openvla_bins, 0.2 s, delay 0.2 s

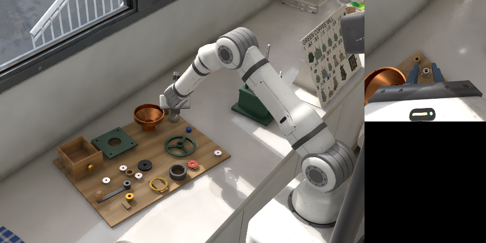R -33 -58 1887, -6 14 99, 100 -3 7, 33. Base. Camera 1233, 2 -77 -64

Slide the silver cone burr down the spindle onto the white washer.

128 135 134 128 128 128 77 128 128 128
